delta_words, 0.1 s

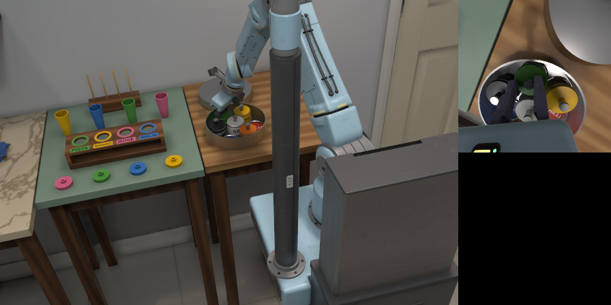R -82 875 1304, -32 92 23, 58 0 82, 28. Base. Camera 1798, -5 63 77, 100 8 0

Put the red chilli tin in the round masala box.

R right 1 up 7 away 1 tipaway 0 B500500500
